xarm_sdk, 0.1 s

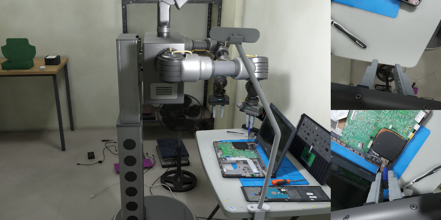R 509 42 127, 2 1 -100, -68 74 -1, 11. L 372 215 115, 0 0 -100, -100 -4 0, 33. Base. Camera 0 -1473 803, 4 93 -36, 100 -4 1
right.set_servo_cartesian([508.8, 42.0, 126.6, -179.5, 1.0, -137.4])
right.set_gripper_position(86)
left.set_servo_cartesian([372.1, 215.4, 115.0, -180.0, 0.1, -87.6])
left.set_gripper_position(256)
base.move(0.0, 0.0, 0.0)

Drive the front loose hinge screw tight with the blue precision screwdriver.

right.set_servo_cartesian([506.5, 42.4, 124.4, -179.5, 2.8, -167.6])
right.set_gripper_position(2)
left.set_servo_cartesian([372.4, 215.6, 114.8, -180.0, 0.1, -87.6])
